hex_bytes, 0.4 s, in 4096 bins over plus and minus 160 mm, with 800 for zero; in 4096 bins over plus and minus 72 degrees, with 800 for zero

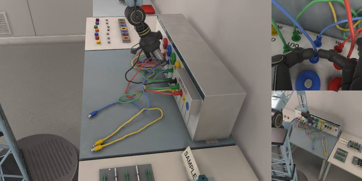R 146 616 1011, 50 86 -2, -26 17 95, 5, tips 0 -18 157, 30 104 171, 0 11 159, -30 107 170. Camera 1566, 2 62 79, 100 -3 0

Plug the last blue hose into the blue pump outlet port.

7FD802801800800800D238007CE7FD8008727AD80083780C8008527BD
